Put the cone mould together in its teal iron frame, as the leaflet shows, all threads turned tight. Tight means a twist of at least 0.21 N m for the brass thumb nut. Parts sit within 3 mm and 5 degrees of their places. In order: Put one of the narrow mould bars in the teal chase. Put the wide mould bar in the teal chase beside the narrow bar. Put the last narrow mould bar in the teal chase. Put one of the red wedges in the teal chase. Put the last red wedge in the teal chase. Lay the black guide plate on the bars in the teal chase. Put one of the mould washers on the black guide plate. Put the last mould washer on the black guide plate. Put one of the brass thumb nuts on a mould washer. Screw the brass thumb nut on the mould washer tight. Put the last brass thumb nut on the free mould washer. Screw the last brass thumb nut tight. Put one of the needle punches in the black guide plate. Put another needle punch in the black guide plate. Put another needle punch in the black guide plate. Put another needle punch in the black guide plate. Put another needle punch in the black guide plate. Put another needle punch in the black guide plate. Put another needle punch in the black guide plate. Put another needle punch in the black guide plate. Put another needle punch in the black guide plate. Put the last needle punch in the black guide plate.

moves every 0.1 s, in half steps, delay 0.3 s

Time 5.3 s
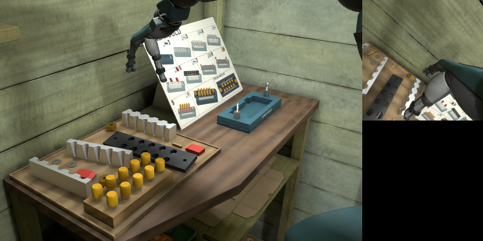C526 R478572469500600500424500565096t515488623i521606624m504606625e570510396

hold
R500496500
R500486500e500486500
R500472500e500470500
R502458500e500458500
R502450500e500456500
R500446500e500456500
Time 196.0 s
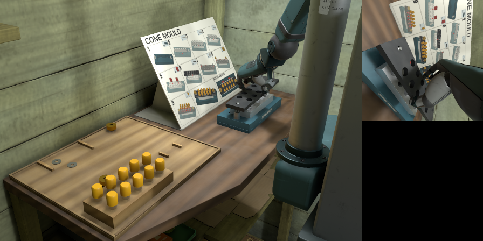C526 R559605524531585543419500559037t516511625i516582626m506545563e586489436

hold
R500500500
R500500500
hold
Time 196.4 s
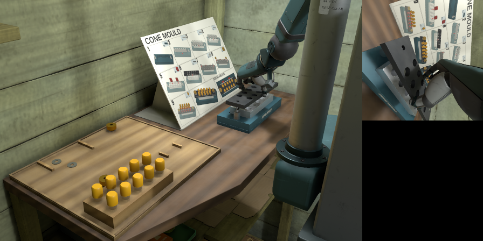C526 R559605524531585543419500559037t516511625i516582626m506545563e585489436

hold
hold
R502508499
R502520499
R502522500
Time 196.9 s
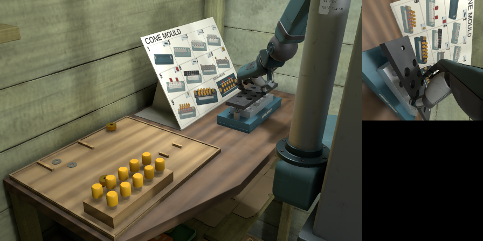C526 R559606524531585543419500559037t516511625i516582626m506545563e585489437

R500516500
hold
R500500498
hold
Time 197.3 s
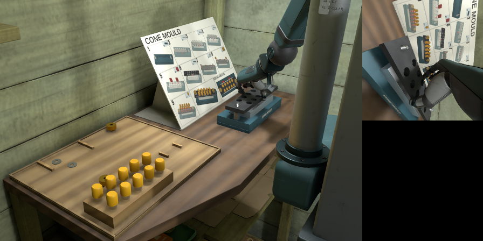C526 R559609524531585543419500559037t516511625i516582626m506545563e585491439

hold
R502500500t500513499i500486499
Rt500499500i500499500
Rt500498500i500502500
Rt500496500i500504500
Rt500493500i500507500m500499503
Ri500507500m500500506
Rt500497500i500504500m500500506
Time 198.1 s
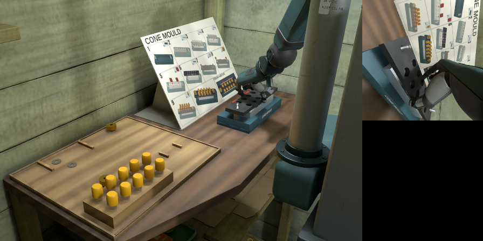C526 R559610524531585543419500559040t516509625i516583626m506545563e584492439

Rm500500506
Rm500499505
Rm500499504
hold
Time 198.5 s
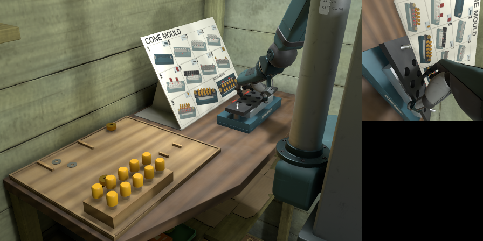C526 R559610524531585543419500559050t515503625i515591626m506544568e585492439

hold
hold
hold
R498500500
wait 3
R500482500
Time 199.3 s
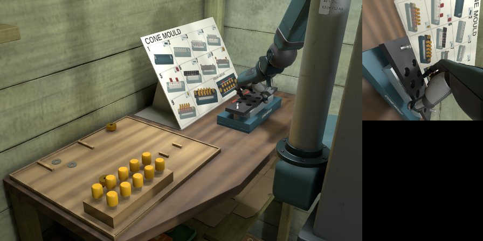C526 R559610524531585543419500559049t515503625i515591626m506543574e584492439

R500462500
R500446500
R500440498
R500448500
R502462500
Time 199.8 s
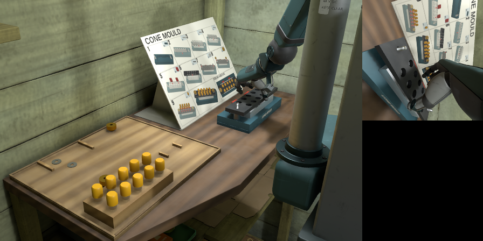C526 R559607524531585543419500559049t515503625i515591626m506543574e585490437

R502480500
hold
hold
hold
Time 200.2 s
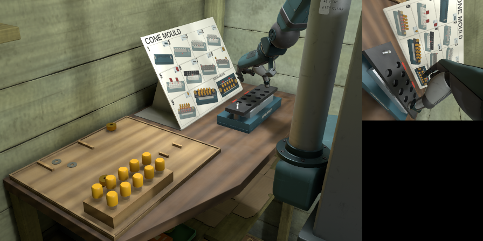C526 R559596524531585543419500559049t515503625i515591626m506543574e587484432

hold
Rt500497500i500504500
Rt500491500i500510500
Rt500487499i500513499
Rt500488498i500510498
hold
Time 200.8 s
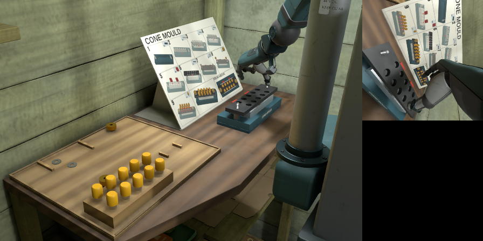C526 R559596524531585543419500559052t515501625i515593626m506543574e587484431

hold
hold
hold
Rt500512502i500489502
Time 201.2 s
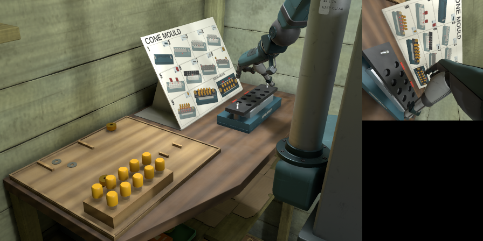C526 R559596524531585543419500559072t515488623i515606624m506543574e587484431

hold
Rt500513500i500487500
Rt500510496i500489493
Rt500510491i500489488
Rt501512483i501489483
Rt500509486i501490489
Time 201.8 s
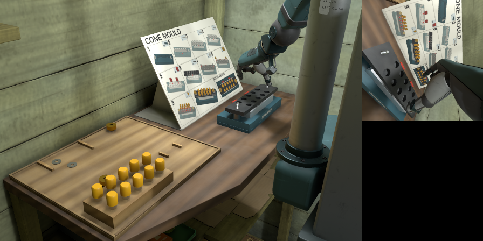C526 R559596524531585543419500559053t515500625i515593626m506543574e587484431

Rt500511490i501490494
Rt499501499i499500500
Rt501507498i501494498m500500498
Rt501504499i501497499m500500501
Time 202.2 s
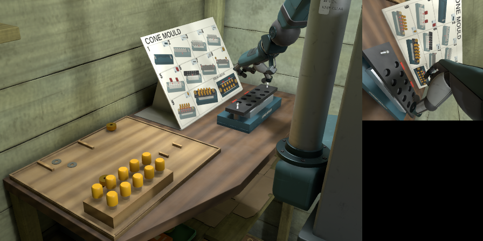C526 R559596524531585543419500559031t517515610i516577609m506543574e587484431

Ri501496500
Rt500502500i500499501
hold
Rt500502499i500495498m500500498
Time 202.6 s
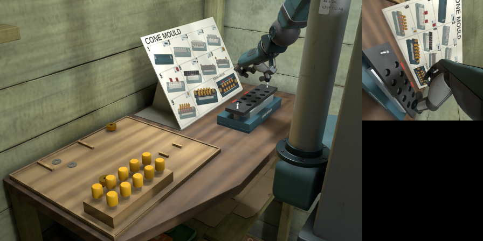C526 R559596524531585543419500559020t517522607i517571607m506543573e587484431

Rt500501500i499500500m500501500
Ri500501500
Rt500499501m500500501
Rt500499500
hold
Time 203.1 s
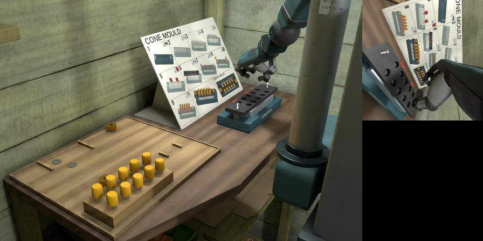C526 R559596524531585543419500559016t517525606i517567607m506543573e587484431

hold
B496500499
B486500495
B471500490
B457501484
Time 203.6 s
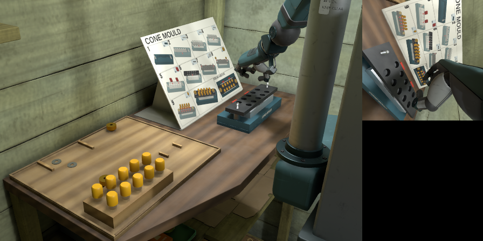C526 R559596524531585543419500559018t517524606i517570607m506543574e587484431

B446501480
B441501479
B442501480
B447501481
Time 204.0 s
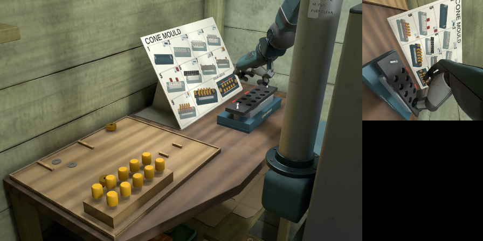C526 R556596515533585542421500561018t517524606i517570607m506543574e583484423

B457501484
B469500489
B485500496
B497500504
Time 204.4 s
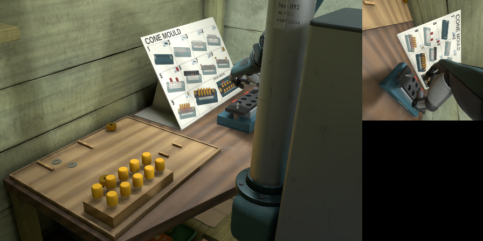C526 R550595498535585540425500566018t517524606i517570607m506543574e571484404

B504500515
B506500529
R496498499 B508500543
R496500499 B509501554
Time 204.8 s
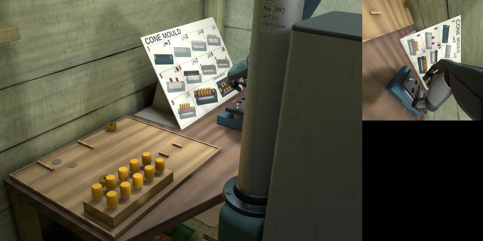C526 R548596494535585540425500566018t517524606i517570607m506543574e567484398

B511501563
B513501570
B514501575
R500500500 B514501578
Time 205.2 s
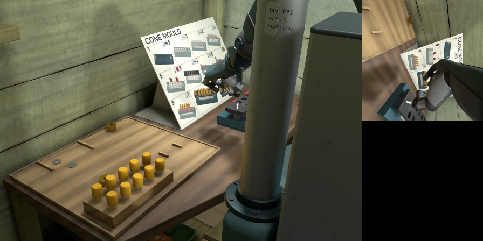C526 R528596492529585544417500556018t517524606i517570607m506543574e562484400

B513501578
B513501575
B512501569
B511501562
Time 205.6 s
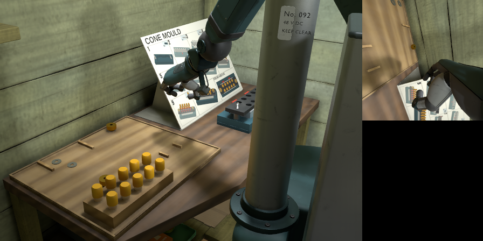C526 R498596484519585549407500536018t517524606i517570607m506543574e551484401

B510501553
B508501542
B505500530
R502498500 B502500516
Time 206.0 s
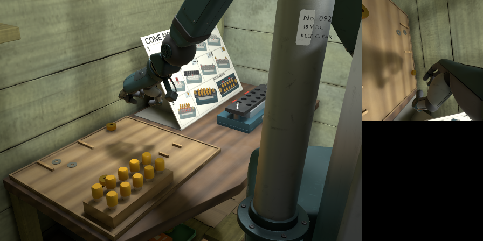C526 R473596472509585552401500517018t517524606i517570607m506543574e541484400

R502498500
hold
hold
R500500500
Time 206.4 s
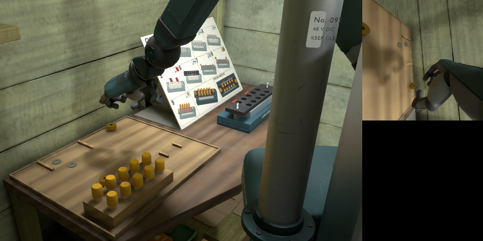C526 R465595465505585553400500510018t517524606i517570607m506543574e537484399

hold
hold
R484510490491506504500
R466522478484510508500
R452532470477514511500
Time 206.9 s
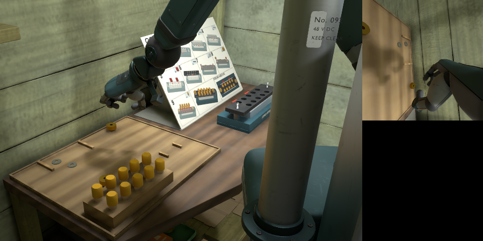C526 R465596466505585553400500510018t517524606i517570607m506543574e537484399

R444536466472518512500
R441536463471520511500
R439538461473520510500
R439538463473520510500
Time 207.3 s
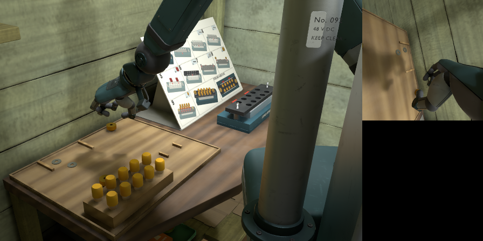C526 R458601461504591541402496518018t517524606i517570607m506543574e533487400

R441538463473522510500
R441538461473522510500
R443538462473522508500
R452532468478518507500
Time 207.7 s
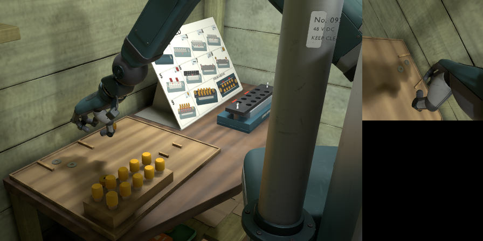C526 R445609453502598521406495534018t517524606i517570607m506543574e524494401

R464522477485514505500
R480510487491508504500
R493504494
hold
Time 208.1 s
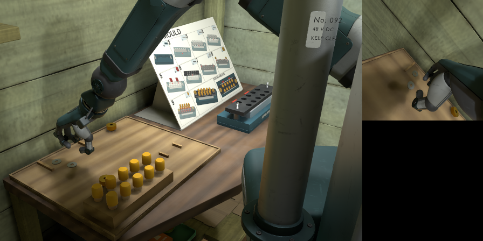C526 R434617445499600503412498548018t517524606i517570607m506543574e517502401

hold
hold
hold
hold
hold
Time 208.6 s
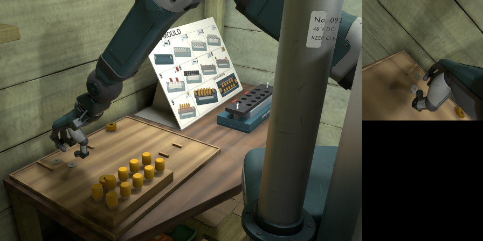C526 R433618444498600501414498550018t517524606i517570607m506543574e515504401

hold
R501514502
R501528502
R500536502
R500532502
R500524500
R500516500
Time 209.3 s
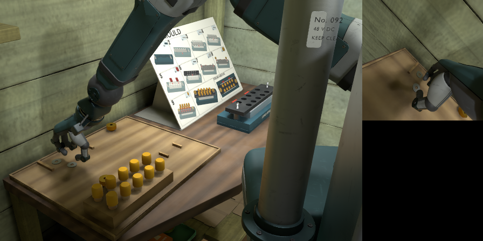C526 R433621444498600501414498550018t517524606i517570607m506543574e514506401

R500508500
hold
hold
hold
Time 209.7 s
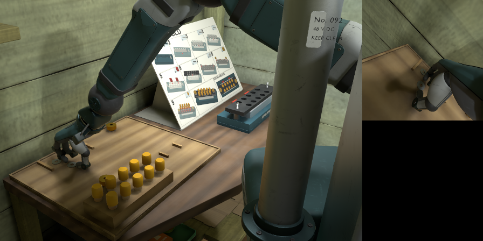C526 R433626444498600501414498550018t517524606i517570607m506543574e512509402

hold
R502502500
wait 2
R500504500
hold
Rt500500501
Ri499501501
hold
Rt500499501
Rt501505501i501496501
Rt501505500i501495500
R500502500
R500502500i500495500
R500500500i500495500
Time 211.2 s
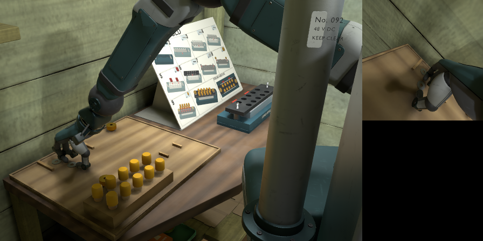C526 R433626444498600501414498550017t517524607i517569608m506543574e512510402

Rt500502500i500495500
Rt500502500i501495500
Rt500499499i500499499
Rt500502499i501497498m500500498
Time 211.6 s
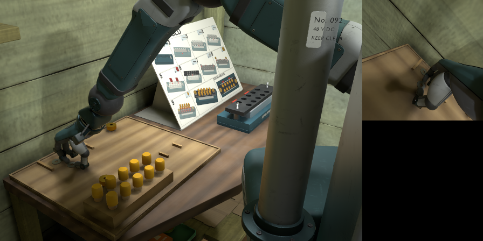C526 R433626444498600501414498550009t518529606i518563608m506543574e512509402

Rm500500497
Rt500504499i500496499m500500497
Rm500500497
Rm500500497
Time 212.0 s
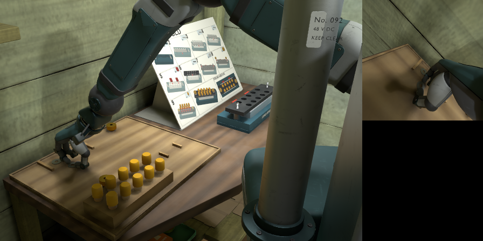C526 R433626444498600501414498550009t518529606i518562608m506543574e512509402

Rm500500497
hold
Rm500500497
hold
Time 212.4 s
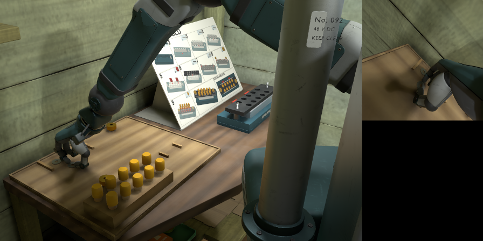C526 R433626444498600501414498550008t518530607i518562608m506543570e512509402

hold
R500492500m500501498
R500482500
R500466500
R505458503500500498500
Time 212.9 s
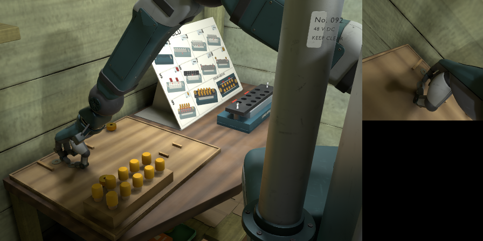C526 R433626444498600501414498550008t518530607i518562608m506543566e512509402

R534458512500504498500
R569464523500510500500
R594474529500514500500
R607486534500516500500
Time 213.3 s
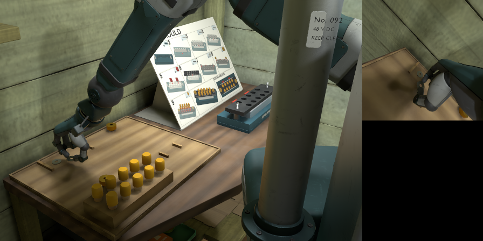C526 R433620444499600501414498550009t518530607i518562609m506544565e515505401

R611492537500518500500
R610490541499518498500
R608490546499520498500
R606490556500522498500
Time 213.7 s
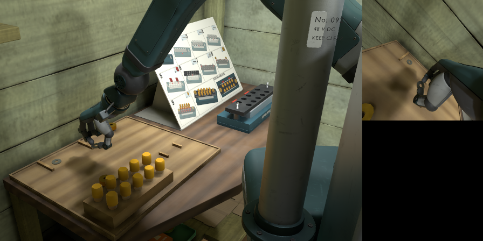C526 R451614450498600501418498558009t518530607i518562609m506544565e524495402

R601490567500524500500
R595490574500524500500
R593492578500524498500
R592490580500522498500
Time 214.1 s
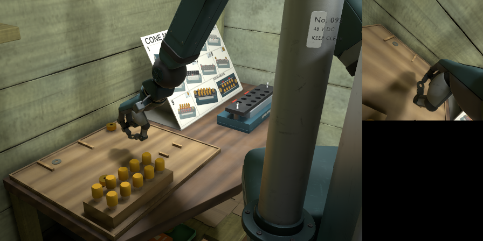C526 R472612459499600501428498569009t518530607i518562609m506544565e534489405

R592488580500524498500
R592490580500524500500
R593490578500524500500
R593490578500522498500
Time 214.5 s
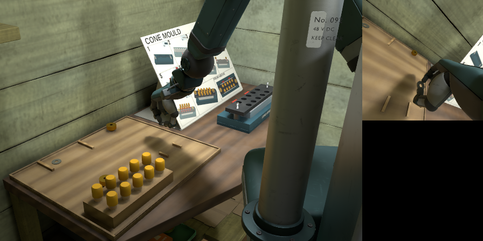C526 R491610474499600501441498580009t518530607i518562609m506544565e543487411

R594490578500522498500
R594490578500522498500
R593490578500522500500
R593490578502520500500
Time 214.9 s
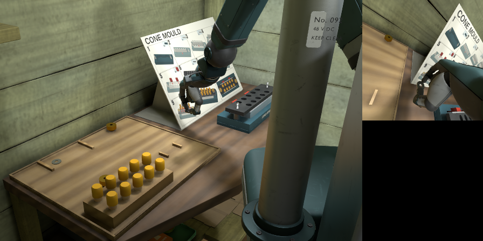C526 R509608490499600501455499589009t518530607i518562609m506544565e551488416

R593490576502520499500
R593490576500518498500
R593490576500518500500
R593490578502518500500
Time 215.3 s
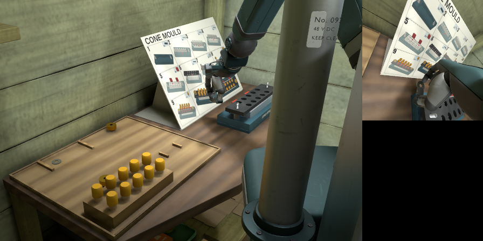C526 R528606507499600501470499595009t518530607i518562609m506544565e559490422

R593490576502518500500
R593490576500516500500
R591488575500516500500
R591490575502516500500
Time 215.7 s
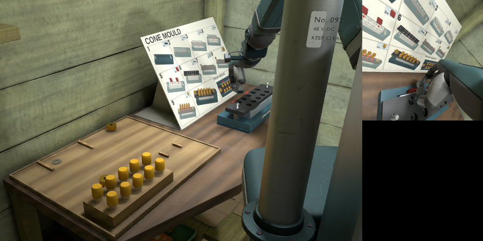C526 R546604523500600501483499599009t518530607i518562609m506544565e566495428

R590492573502514499500
R581498565502512499500
R555514544
R528528521502504500500
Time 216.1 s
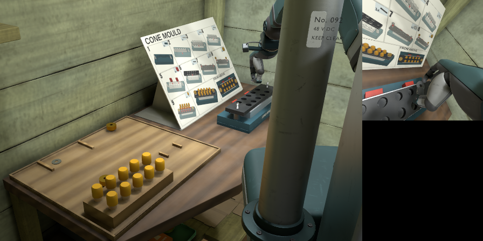C526 R565602539500600501495499600009t518530607i518562609m506544565e573503435

R509522506
hold
hold
R500500498500500500500
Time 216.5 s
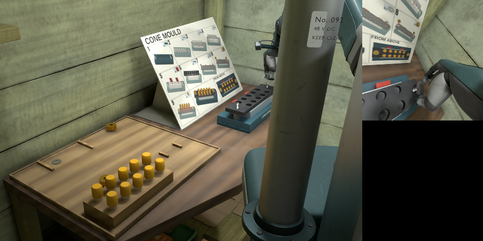C526 R576605549500600501501499600009t518530607i518562609m506544565e578512441

R500502498
R500506498
R500512498
R500512498
